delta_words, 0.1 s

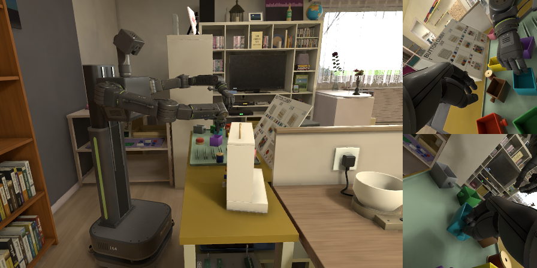R 92 370 1351, 2 98 22, 9 -22 97, 0, tips 12 34 104, 20 44 106, 5 45 105, -8 34 53, -18 33 48. L 163 248 1466, 8 99 -11, -57 14 81, 6, tips 12 -31 104, 20 -48 105, 5 -49 105, -8 -34 55, -18 -33 50. Base. Camera 1200, -1 27 96, 100 2 0

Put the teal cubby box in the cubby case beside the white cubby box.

R up 3t502513495i498493497m500494497r500500498l501500498 L right 0 tipaway 0 close 1t500500500i500500500m500500500r500500500l500500500 B500500500
